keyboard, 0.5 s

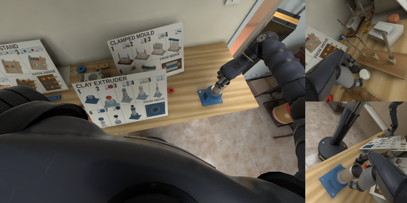R 362 581 339, -1 100 1, -83 0 -56, 50, tips 15 14 124, 23 79 125, 7 79 125, -10 40 66, -21 39 59. L -612 694 185, 0 100 1, -49 1 -87, 28, tips 15 -17 125, 15 -76 126, 6 -43 75, -10 -40 66, -21 -39 59. Base. Head 18 68. Camera 759, 0 93 37, 100 0 0

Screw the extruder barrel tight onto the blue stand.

R> a1 r1 s1 q35
